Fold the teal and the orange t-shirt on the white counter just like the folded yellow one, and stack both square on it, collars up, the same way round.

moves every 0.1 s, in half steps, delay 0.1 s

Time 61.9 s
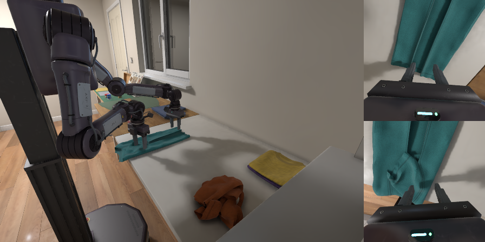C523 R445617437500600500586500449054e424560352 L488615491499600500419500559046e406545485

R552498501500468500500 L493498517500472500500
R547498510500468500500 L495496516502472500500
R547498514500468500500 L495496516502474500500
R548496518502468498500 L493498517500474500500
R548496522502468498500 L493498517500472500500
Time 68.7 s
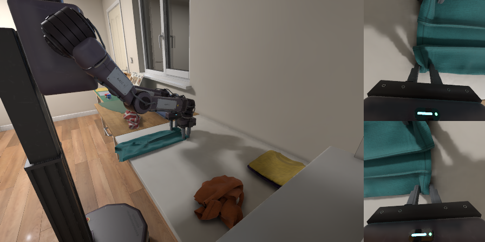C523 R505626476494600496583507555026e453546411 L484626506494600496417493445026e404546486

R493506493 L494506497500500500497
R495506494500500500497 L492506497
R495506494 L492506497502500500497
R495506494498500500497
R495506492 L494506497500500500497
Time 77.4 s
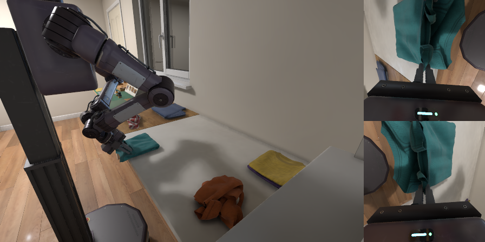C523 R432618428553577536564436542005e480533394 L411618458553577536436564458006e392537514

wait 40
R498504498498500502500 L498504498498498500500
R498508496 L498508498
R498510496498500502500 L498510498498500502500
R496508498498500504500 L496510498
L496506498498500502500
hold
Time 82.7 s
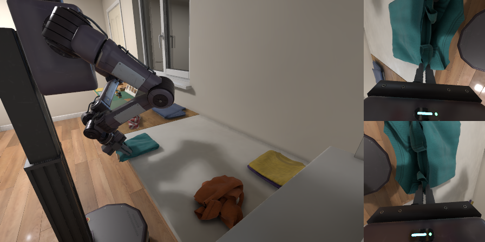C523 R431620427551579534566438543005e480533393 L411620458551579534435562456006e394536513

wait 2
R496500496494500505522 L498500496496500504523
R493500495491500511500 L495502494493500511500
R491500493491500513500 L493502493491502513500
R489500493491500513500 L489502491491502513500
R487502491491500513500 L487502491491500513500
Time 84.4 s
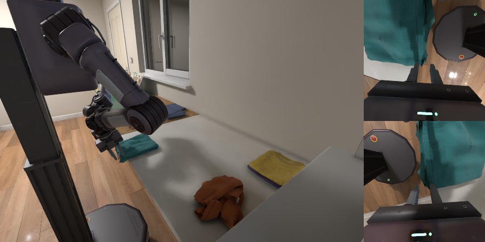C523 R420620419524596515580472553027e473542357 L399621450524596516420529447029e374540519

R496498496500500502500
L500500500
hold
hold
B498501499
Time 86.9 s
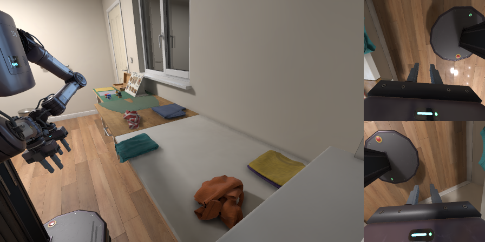C523 R359620396524597509590474535027e398542322 L346620431524597509410526465029e335540505

R500500500
hold
hold
hold
Le487496509
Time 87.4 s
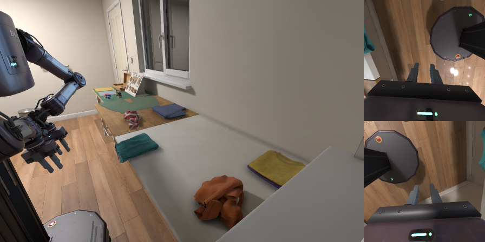C523 R359620396524597509590474535027e397542322 L345620431524597509410526465029e335540505

Le475494516
Le474492518
Le479490516
Le483490514
Le487492511
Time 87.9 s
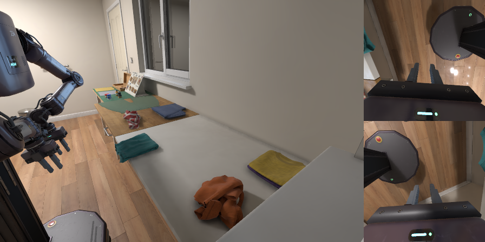C523 R359620396524597509590474535027e397542322 L345620431524597509410526465029e329539508

Le489494509
hold
Le490498505
hold
Le488502501
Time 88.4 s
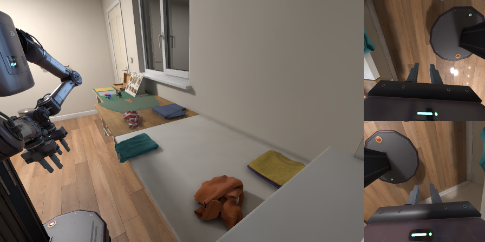C523 R359620396524597509590474535027e397542322 L345620431524597509410526465029e326538510

hold
Le490506495
hold
Le489512489
Le487518485
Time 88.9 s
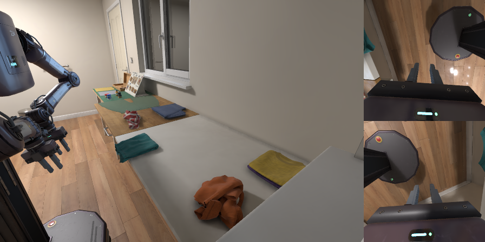C523 R359620396524597509590474535027e397542322 L345620431524597509410526465029e323539510

L496500498e487518485
Le487518485
Le482520482
Le478520480
Le472520478
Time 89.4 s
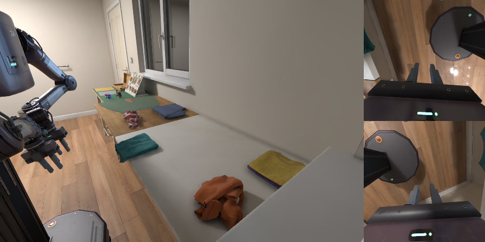C523 R359620396524597509590474535027e397542322 L345620431524597509410526465029e318544505

R500500500500500500540 L502500500500500498540e468520477
R521498508501498490540 L521500508501498490540e490512483
R548498516502496480540 L544498516504496478540e520506496
R562498523504496476540 L558498521503496472540
R562500523502496474540 L558498523503496470540
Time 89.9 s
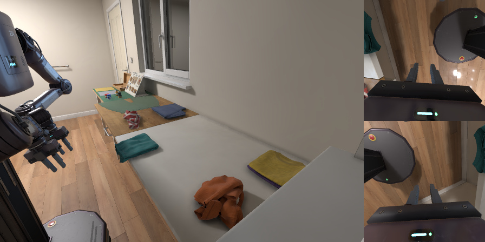C523 R364620397531594511587467536031e402541327 L350620432532594510413533464038e315548501

R558498523502496474540 L554498521503496470540e506504495
R552498521504496474536 L550498518503496472529e487506493
R550498520504496474500 L546498516503494472500e477508492
R550498522502496474500 L544498518503494470500e475508490
R546500522502496474500 L542498516503496470500e475508490
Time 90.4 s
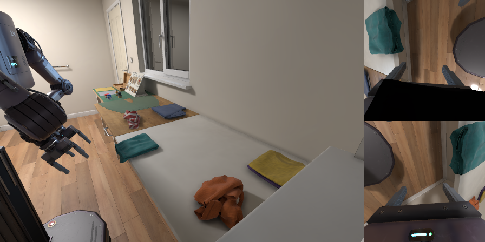C523 R380620404553584514575446538096e412535343 L365620438556582515427557462096e314549500

R542500520502496474500 L538498517503496472500e475508490
R540498523504498474500 L532500517505500471500e477508488
R536498523508500473500 L529500515510504473500e479508486
R532500521512502473500 L527502514514506475500e480510482
R530504519514506473500 L523504512514506475500e480510480
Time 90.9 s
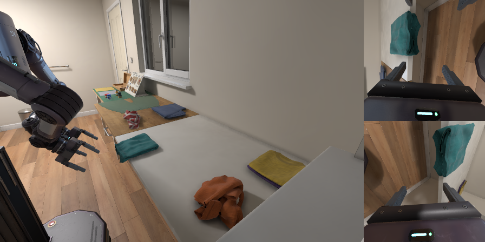C523 R392620410572567518558428537096e414533358 L376620443575563519446576464096e308551496

R528506518514508473500 L519506510514506475500e482510478
R526506516514508473500 L519506508514506475500e484512475
R524508516514506473500 L521508510514506473500e486514473
R524508516514506473500 L521508510512506473500e487514471
R524508518514506473500 L521508510512506475500e491514469
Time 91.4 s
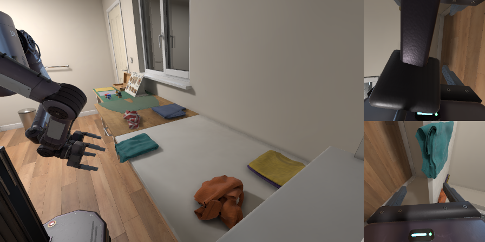C523 R400622415588543521538411524096e408536372 L382622446589540521465591478096e303554490

R526508518516506473500 L523508512514506477500e495514464
R530508517514506475500 L529506513514504477500e499514462
R536508517512504479500 L533504513512504481500e503514462
R541508514512502481500 L539506511511502483500e508516459
R547506512513500483500 L545506510511500485500e516516456
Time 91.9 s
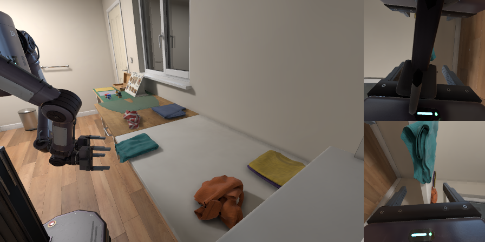C523 R409624421597517520515402510096e398541379 L390624450597516519485598491096e301558480

R533504505 L531504507507500491500e513510469
R512500501502500498500 Le505502490
hold
L498500498
hold
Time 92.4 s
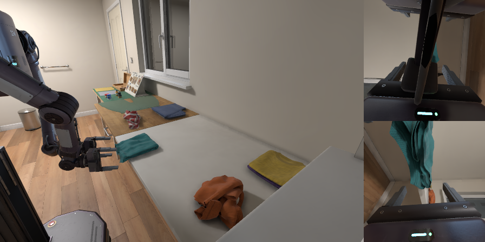C523 R416625422598508520507400505096e395543381 L396625451598508520493600495096e304561473

R510500501 L510498501
R520500502 L520498502
R524498504 L526498504e505504493
R524498504 L527498506e503504492
R524498504 L524498504e510504495
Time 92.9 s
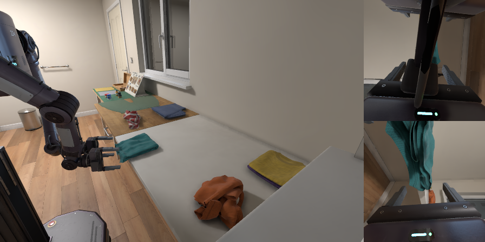C523 R419625423598508520508400505096e395543381 L400625452598508520492600495096e305561473

R525496506 L524498504
R525496506 L526498504
R524498504 L526498504
R516500501 L516498503
R506498499
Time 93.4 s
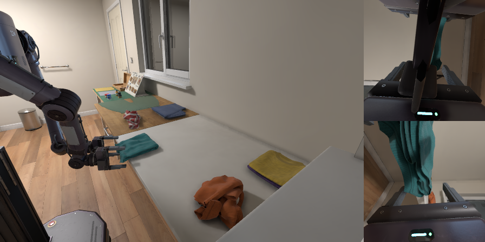C523 R427625425598508520508400505096e397541382 L408625454598508520492600495096e308561472

hold
R498498498
hold
R500500498500500500496 L500500498500500498496
hold
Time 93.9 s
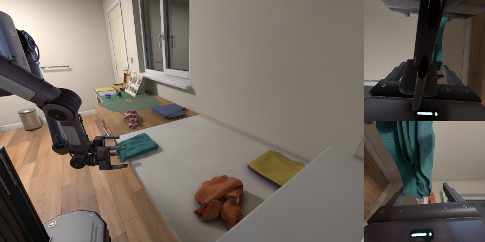C523 R427625425598508520508400505096e397541382 L408625454598508520492600495096e308561472

hold
L498498498500498500496
R498498498500500500496
L498498498500500500496
R500498498500500498496
